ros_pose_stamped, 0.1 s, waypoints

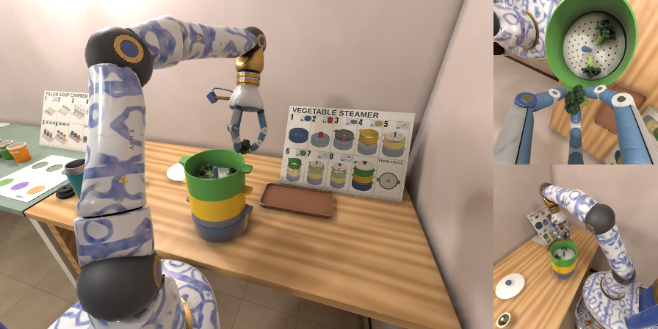R 442 -61 268, -39 -1 -92, 89 -24 -38, 33, tips 0 -24 146, 21 12 147, -22 13 147. Base. Camera -88 -261 540, 81 29 -51, 32 -95 -3
pose: {position: {x: 0.4419, y: -0.0609, z: 0.2678}, orientation: {x: -0.771, y: -0.605, z: 0.162, w: 0.118}}
gripper: {position: 0.0334}
thumb: {thumb_x: 0.0000, thumb_y: -0.0242, thumb_z: 0.1460}
index: {index_x: 0.0211, index_y: 0.0120, index_z: 0.1465}
middle: {middle_x: -0.0223, middle_y: 0.0127, middle_z: 0.1465}
base: {forward: 0.0000, left: 0.0000, turn_left: 0.000}

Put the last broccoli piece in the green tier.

pose: {position: {x: 0.3988, y: -0.0093, z: 0.2887}, orientation: {x: -0.727, y: -0.646, z: 0.178, w: 0.153}}
gripper: {position: 0.0187}
thumb: {thumb_x: 0.0000, thumb_y: -0.0164, thumb_z: 0.1430}
index: {index_x: 0.0097, index_y: 0.0058, index_z: 0.1413}
middle: {middle_x: -0.0108, middle_y: 0.0065, middle_z: 0.1419}
base: {forward: 0.0001, left: -0.0003, turn_left: 0.001}
